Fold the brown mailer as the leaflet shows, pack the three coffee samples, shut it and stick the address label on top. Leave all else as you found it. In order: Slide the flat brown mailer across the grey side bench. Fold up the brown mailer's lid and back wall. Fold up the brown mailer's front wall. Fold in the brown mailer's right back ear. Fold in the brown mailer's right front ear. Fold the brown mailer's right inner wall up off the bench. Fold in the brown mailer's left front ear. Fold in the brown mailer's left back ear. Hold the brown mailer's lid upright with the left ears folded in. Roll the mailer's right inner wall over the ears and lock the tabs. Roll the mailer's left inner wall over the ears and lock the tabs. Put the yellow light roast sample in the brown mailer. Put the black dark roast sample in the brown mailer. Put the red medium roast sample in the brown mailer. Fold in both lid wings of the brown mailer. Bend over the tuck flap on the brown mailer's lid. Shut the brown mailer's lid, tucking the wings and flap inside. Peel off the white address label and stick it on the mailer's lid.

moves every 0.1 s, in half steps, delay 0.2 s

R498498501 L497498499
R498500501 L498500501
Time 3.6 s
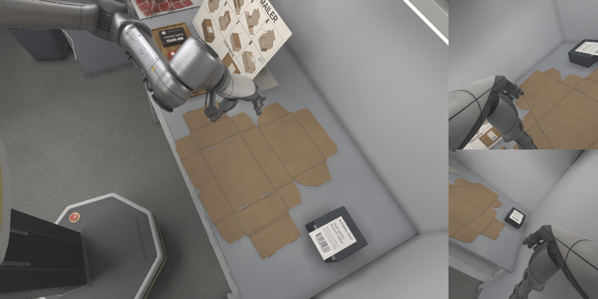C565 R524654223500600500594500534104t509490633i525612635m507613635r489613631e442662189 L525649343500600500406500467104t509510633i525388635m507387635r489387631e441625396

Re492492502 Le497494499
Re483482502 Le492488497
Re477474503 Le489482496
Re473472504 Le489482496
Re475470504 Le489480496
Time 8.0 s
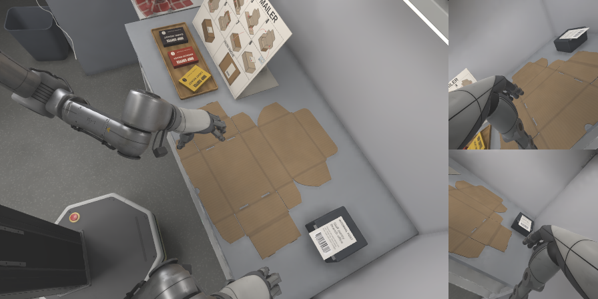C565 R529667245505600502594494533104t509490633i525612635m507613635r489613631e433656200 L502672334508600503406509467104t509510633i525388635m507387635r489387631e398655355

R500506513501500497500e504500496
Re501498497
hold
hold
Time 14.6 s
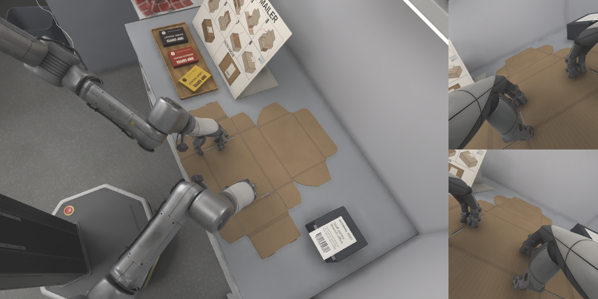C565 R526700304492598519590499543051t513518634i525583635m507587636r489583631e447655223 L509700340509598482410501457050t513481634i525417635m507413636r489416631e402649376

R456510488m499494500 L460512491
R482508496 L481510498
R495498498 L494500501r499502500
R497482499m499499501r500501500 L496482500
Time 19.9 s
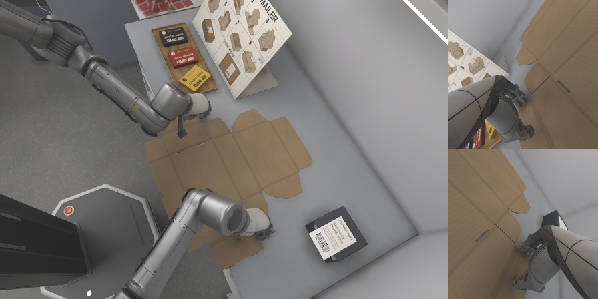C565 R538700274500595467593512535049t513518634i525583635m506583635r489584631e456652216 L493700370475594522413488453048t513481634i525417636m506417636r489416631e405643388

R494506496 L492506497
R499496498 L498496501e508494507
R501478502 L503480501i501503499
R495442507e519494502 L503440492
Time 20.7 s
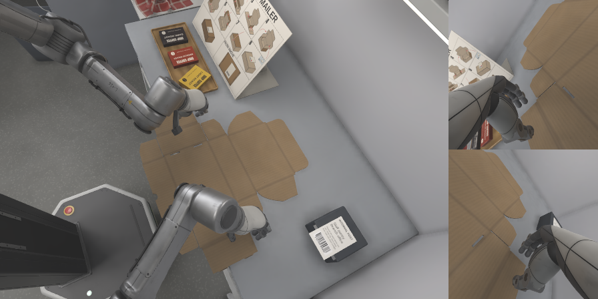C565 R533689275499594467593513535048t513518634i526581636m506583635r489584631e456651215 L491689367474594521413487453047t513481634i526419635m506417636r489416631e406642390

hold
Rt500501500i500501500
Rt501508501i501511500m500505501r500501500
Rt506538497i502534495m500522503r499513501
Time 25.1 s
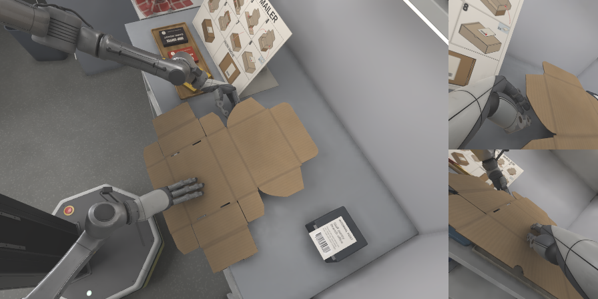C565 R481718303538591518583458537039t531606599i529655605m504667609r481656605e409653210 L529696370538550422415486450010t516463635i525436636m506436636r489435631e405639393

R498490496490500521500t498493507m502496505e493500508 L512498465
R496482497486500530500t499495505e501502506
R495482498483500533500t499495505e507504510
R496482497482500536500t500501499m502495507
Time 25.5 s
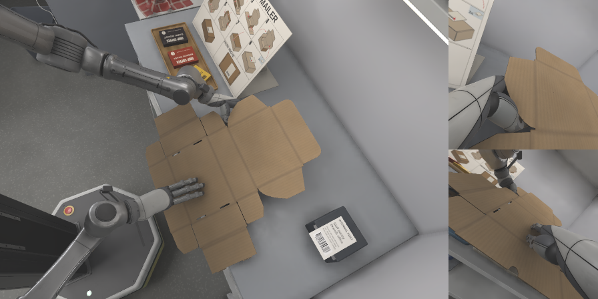C565 R481716303531594515586466539044t529601605i529655605m505667608r481656605e408653210 L534696357538550422415486450010t516463635i525436636m506436636r489435631e409644383

R500482500481500538500t501504496m501494508
R504484503482498540500t501505495m501493508e551514521 L501500497
R506486504480498541500t501504495m501491510e576516518 L501500497t500502500
R507488501479498544500t501503497m503491510e587516521
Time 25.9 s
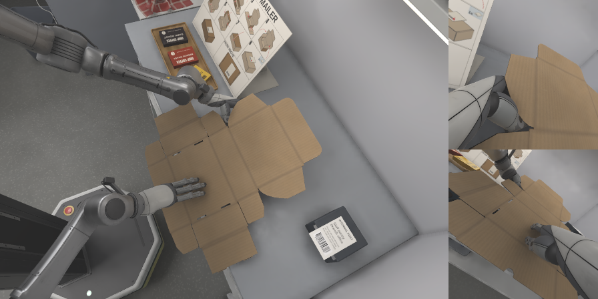C565 R479711302514599506590485540046t529600606i529655605m505669606r481656605e409653212 L534696357538549422415486450009t517462634i525436636m506436636r489435631e409644383

R509490500479498547500m503491510e578514535
R507496501481498543500e561512541 Lt500503500
R503504501487498531500m503490511
Rm504489512 Lt500502500
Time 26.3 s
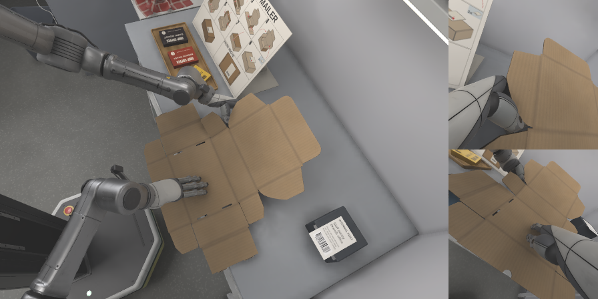C565 R479706302493600497591508540041t530604602i529655605m504669606r481656605e421655215 L534696357538549422415486450009t516462634i525436636m506436636r489435631e409644383

hold
Rm505488512
Rm505488513 L500490496500506500500
L496474488500518500500
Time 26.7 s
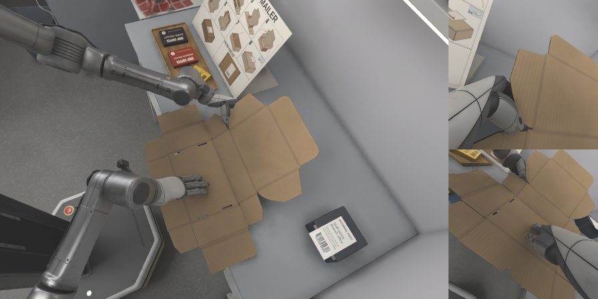C565 R479704303487599494591514540040t530605601i529655605m503668607r481656605e424656217 L534696357538549422415486450011t516463634i525436636m506436636r489435631e409644383

Rm506489512 L493460481501528502500
Rm506487514 L492454479501532502500
Rm507486515 L487454478501534502500
L474458479504534503500
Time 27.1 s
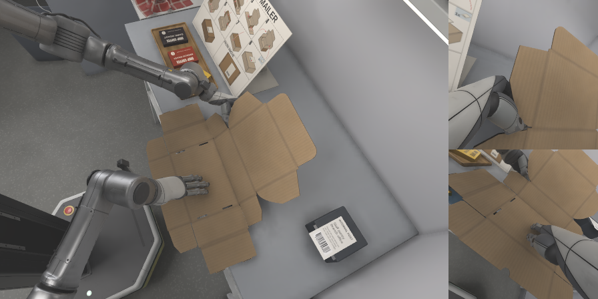C565 R480704303487599494591514540041t530605601i529655605m503669606r481656605e424656217 L533692355529549418409486460011t516463634i525436636m506436636r489435631e411639391

Rm508485516 L463462480506534504500
Rm508484517 L456470479508534503500t499503501
Rm509483518 L453476477511528504500
L445484474510518506500t499504502
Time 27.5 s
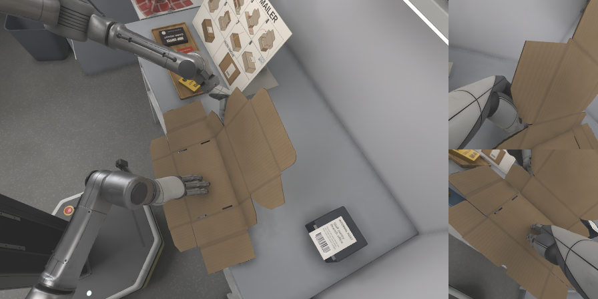C565 R480703303489599495591512539041t530605601i529655605m502670604r481656605e423656217 L527683350508551414402487483009t517461634i525436636m506436636r489435631e414631401

Rm505484515 L436496474512506510500
L430506472512496510500
Rm503484515 L432514471510490511500t499504501
L440524474507490510500
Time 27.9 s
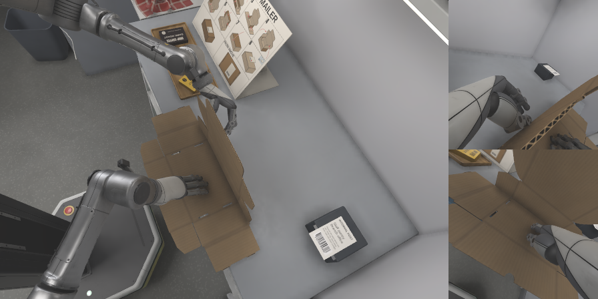C565 R480704303487599494591514540039t530605601i529655605m507666610r481656605e424656217 L515680345494558419401484496009t516462635i525436636m506436636r489435631e409628406

Rm502484515 L466520486502490504500t499506501
L513494513491488491500t499506500
Rm501484515 L557476534484486481500
L583484541491486482500
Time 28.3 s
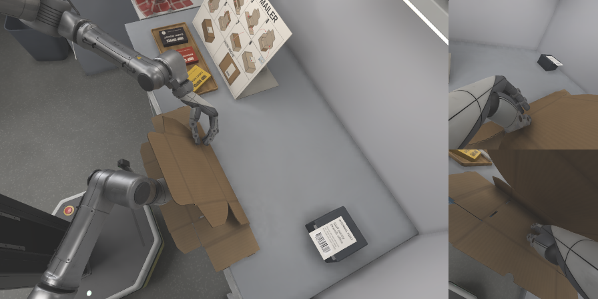C565 R480704303486599494590515540039t530605601i529655605m507666610r481656605e424656217 L503684341498561421403480486011t516463635i525436636m506436636r489435631e397634404

Rm501484515 L589506540498486487500
Rm501484515 L587530535502480490500t500501500
L569542539504476491500t500499500
L530536555508478494500t500498500
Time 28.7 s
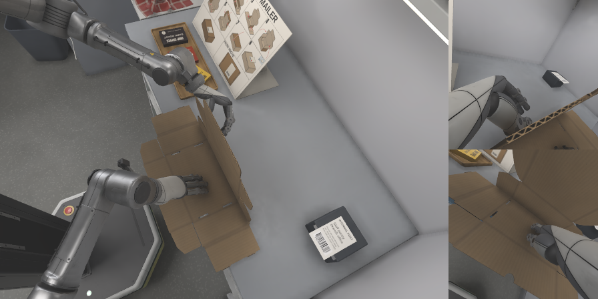C565 R480704303487599494590515540039t530605601i529655605m506665610r481656605e425656217 L519681349512556418403489479014t516467635i525436636m506436636r489435631e404633403

R496512497495500512500m501485515 L494520572512482496500t500498500
R501498502499504503500m500485515 L470508587514486497500t500498500
R513482503504506496500m500486513 L454498581518490496500t500498500
R535470503509506496500 L438490555525492496500
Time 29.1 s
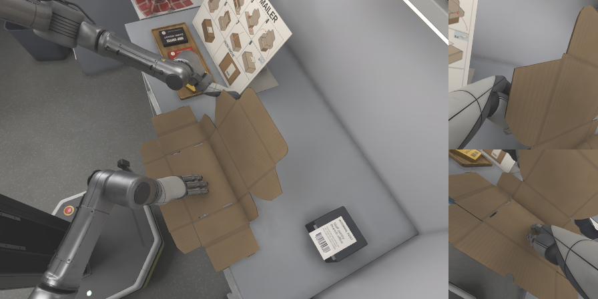C565 R480704303488599495591513540038t530605601i529655605m506663613r481656605e423656217 L527689363527560424407495463012t516465635i525436636m506436636r489435631e402636400

R555460499513504500500m499499500 L428482527531494500500
R568456497517502503500m498511489 L423478503534494501500
R574456496519500502500m499514487e555496490 L418478492536494500500
R577456497518500500500m499510490e560494490 L416478488537494502500
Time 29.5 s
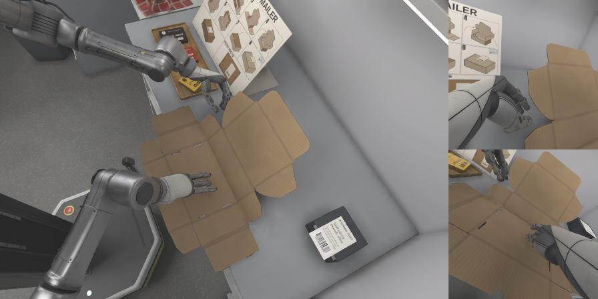C565 R488698304492600502593507537032t530605601i529655605m506651624r481656605e426656217 L515687375531571437409503459011t516463635i525436636m506436636r489435631e389640399

R578456499518502500500m500505495e556492492 L430482490530496503500
R576456500518502500500 L463490494516498501500
R563462500516500501500
R535480498509500500500 L499502498
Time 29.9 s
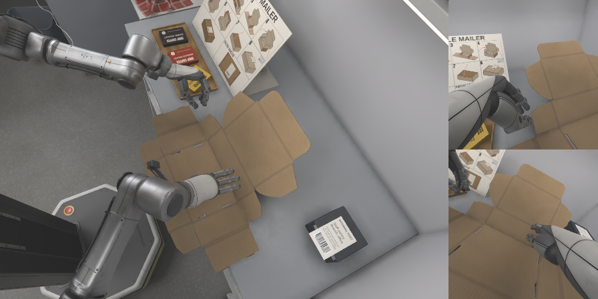C565 R504689305491598515593503537039t530605601i529655605m505665611r481656605e438655215 L498683374533585459411513456011t516463635i525436636m506436636r489435631e371645390

hold
L496498497
hold
hold
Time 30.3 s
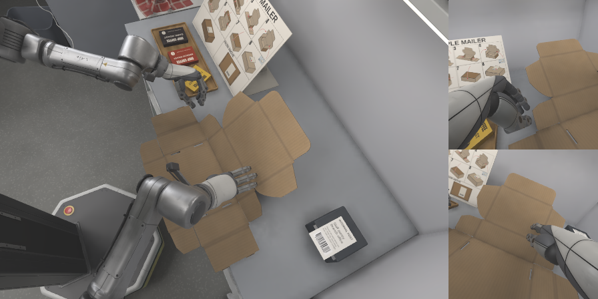C565 R513684305490597523593500537039t530605601i529655605m505666610r481656605e444654214 L497683374533586460411514457011t516463635i525436636m506436636r489435631e370645389

hold
R501500497 L501500497
R500500496
hold
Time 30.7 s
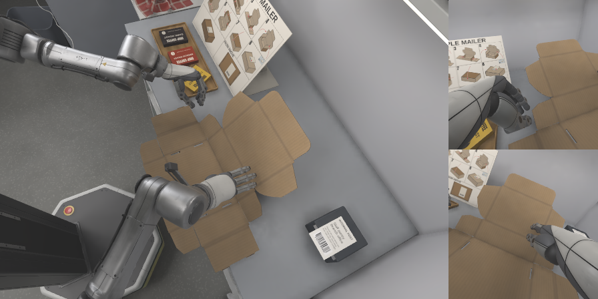C565 R513684305491597523593500537039t530605601i529655605m505666610r481656605e444654214 L497683374533586460411514457011t516463635i525436636m506436636r489435631e370645389

hold
hold
hold
Rt498494507i499497504m500498502r500500501
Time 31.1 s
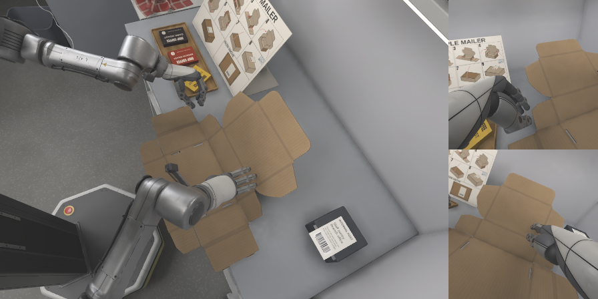C565 R513684305491597523593500537039t530605601i529655605m505666610r481656605e444654214 L497683374533586460411514457011t516463635i525436636m506436636r489435631e370646389

Rt492467526i498485515m500489510r501496505
Rt485431535i497475521m501473519r503485514
Rt483407526i497468522m502460521r505475519
Rt487422508i498478513m501464514r506464520
Ri499484508m501478507
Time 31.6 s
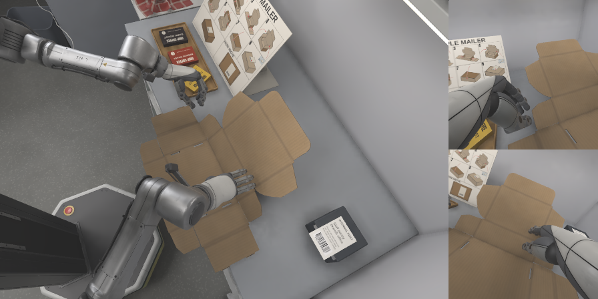C565 R513684305491597523593500537058t523573626i527640619m505653621r482650611e444654214 L497683374533586460411514457011t516463635i525436636m506436636r489435631e370646389

Rt497477495i499491504m500488501r502484506
Rm500494500
Rt500498499i500495501m500496499r500497500 L497498495
R498502501t501505500i500494501m500495500r500495500 L480500470508496498500t499504500i500496500m500496500r500496500
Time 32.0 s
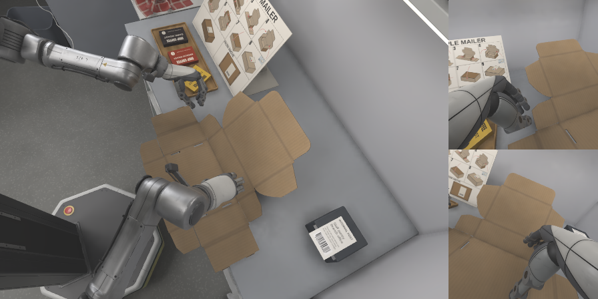C565 R513684305491597523593500537104t510495634i525615634m507616636r488615631e444654214 L497683374533586460411514457011t516463635i525436636m506436636r489435631e370646389

R500508504501500502500t501509500i500492500m500492500r500492500 L457502437517492498500t499507500i500493500m500492500r500493500
R498512505504498503500t502510500i500491500m500490500r500491500 L444502419521488496500t498510500i500490500m500490500r500490500
R500512504t502510500i500490500m500490500r500490500 L442502415522486496500t498510500i500489500m500489500r500489500e446532375
R500512504503498501500t502510500i500490500m500490500r500490500 L443502412523486497500t498511500i500489500m500489500r500489500e446522370
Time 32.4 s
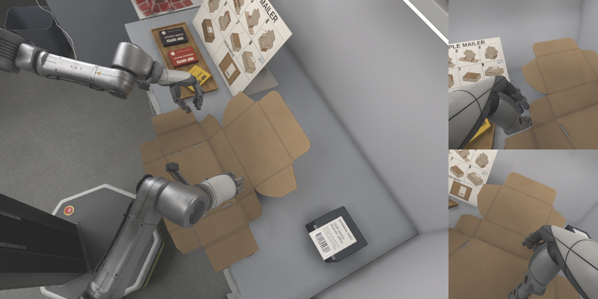C565 R513685305490597523593501537094t510497634i525606636m506608635r488608631e444654214 L493684368534588466412517455018t516467635i525433636m506432635r489432631e366649380

R501512506t502510500i500490500m500489500r500489500 L444502414521488498500i500491500m500492500r500492500
R502512508502500504500t502511500i500490500m500489500r500489500 L445504416521488498500i500495500e448498392
R500512509502498504500t502511501i500489500m500489500r500489500 L445506416522488496500e452490430
R499512507503498501500t502510501i500489500m500489500r500489500 L453514414522490491500e461490466
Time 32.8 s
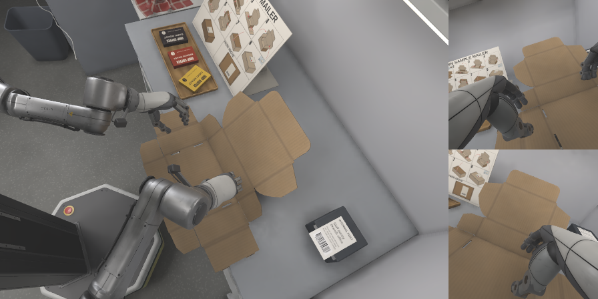C565 R513688307489596524592501539067t512510633i525593635m506594635r488595631e444654215 L481684351539591485418527450044t514479635i525419636m507419636r489418631e354654352

R499512507503500501500t501509500i500489500m500489500r500489500 L461522410521494487500e477494489
R499512507502500504500t500502500i500495500m500495500r500495500 L469526406521496483500e487496487
R499514507502498504500t500502500i500496500m500496500r500495500 L472528404520498481500e494496474
R499512507t500499500i500499500m500500501 L474530403520498481500e504498471
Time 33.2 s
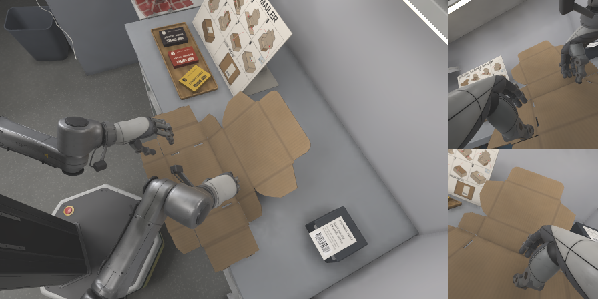C565 R514691309486596526592502540040t514523634i525579636m506580635r489581632e445654216 L471687333544589504424540449047t513481635i525417636m507417636r489417631e345652342

R499510507503498501500t501509498i500494499m500497499 L473528406518500482500e514502475
R499512507t500502500i500499500m500498500 L481518436512500487500e513504485
R501512506501498502500t500504499i500497499 L492508475504502494500e506502495
R500512509504498503500t500511498i500494499m500496500
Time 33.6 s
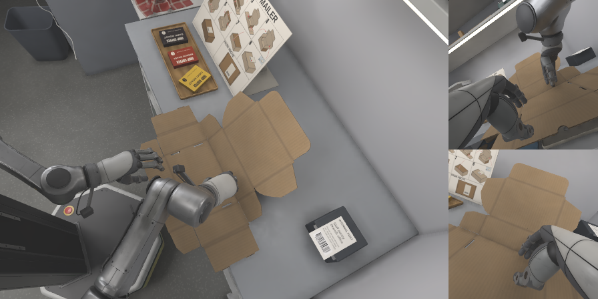C565 R514694310484595527591504541031t515528633i525573635m506576635r489576632e446654217 L466693312557580519433559456047t513481635i525417636m507417636r489417631e347652335

R500512509t500499500i500502500m500499500
R499512507501500502500t499496501
R499510507501498502500m500502500
R498508505
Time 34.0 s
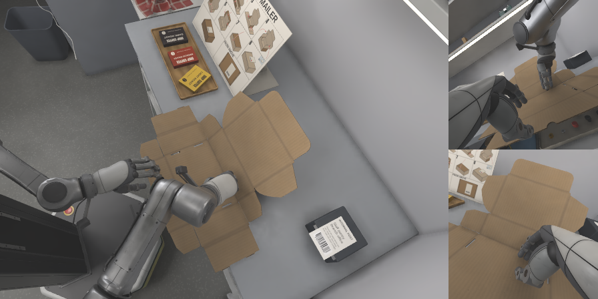C565 R514697312482594528591505542022t516534633i525570634m506573635r489576632e446654217 L466693311559579519433560456047t513481635i525417636m507417636r489417631e347652335

R498502501
hold
L497498499
hold
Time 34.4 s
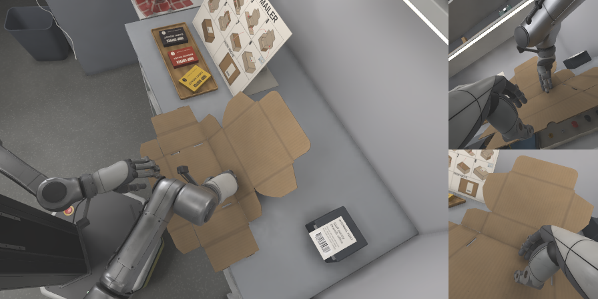C565 R514699313481594528590505543032t515527634i525575635m506575635r489576632e447654218 L466693310558579519433560456047t513481635i525417636m507417636r489417631e346652335

hold
R498498501
R496496502 L496498502
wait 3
R498508501 L499536498504498496500
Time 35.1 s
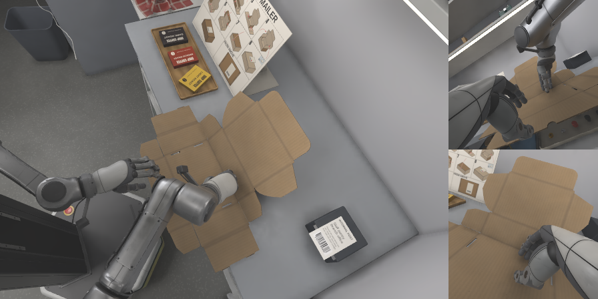C565 R514698313481594529590505543032t515527634i525575635m506575635r489576632e447654218 L465693311558579519433560456047t513481635i525417636m507417636r489417631e346652335

R498516501 L504568498506498490500
R500522500 L524550508
R497530499501500502500 L541512520500502500500
R495528498 L533474517496504504500
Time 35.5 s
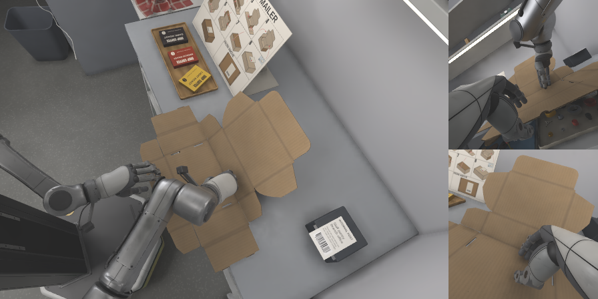C565 R514700314482594529590504543032t515527634i525575635m506575635r489573629e447654219 L468702311562575522437565458047t513481635i525417636m507417636r489417631e353654337

L519450511491508509500
R491526496m500502502 L519440511487510511500t500499499
Rm500503502r499506504 L527442513487510511500t501496499
Rr498506504 L537450520488510513500t501494499
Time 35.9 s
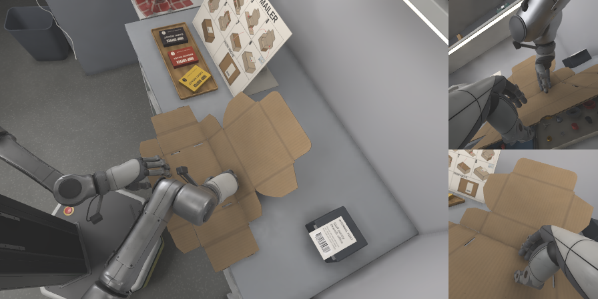C565 R515700314484594529590502543031t515527634i525575635m506574634r489571628e446654219 L473694314558580514431558458053t512486635i525417636m507417636r489417631e352654338

Rm500502502r498507504 L546458524488508513500t501491499e523508506
Rt500498500m500502502 L555468529487508511500t502490500e548514534
Rt499497501r498507505 L562480529488510513500t502489500e559514542
Rt500499500m500502502r497508505 L564492529488510513500t502488500e572512558
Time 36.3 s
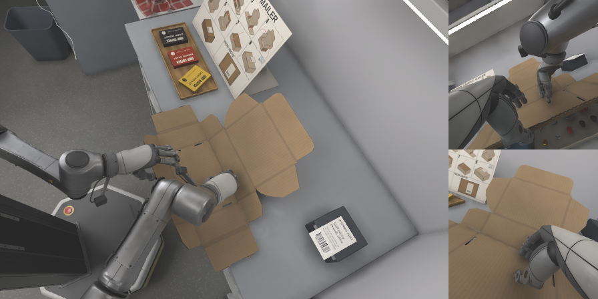C565 R515700314484594529590502543031t515527634i525575635m507575635r489573629e446655219 L481686318551586503423548458054t512488634i525417636m507417636r489417631e356655339

Rr497509505 L560504526488508513500t502487499e572508564
Rt500501500r497510505 L555516526488506513500t502487499e566504552
Rr497511505 L547524523490506512500t502487499
L530516516495504507500t502489499
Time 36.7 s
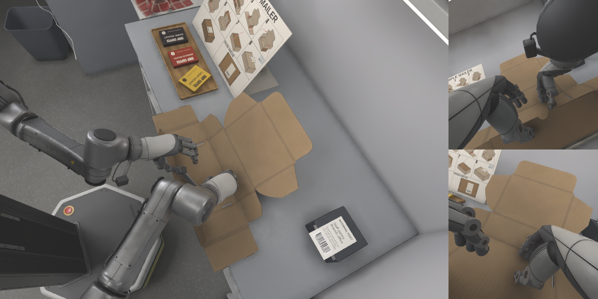C565 R515700314485594529590502543032t515526634i525575635m506575635r489572630e446655219 L492686322544589492417538459051t513484634i525417636m507417636r489417631e367657349

Rr497512505
Rr497513505
L504504503t501494499
Rr497514505 L502504504501500502500t501496499
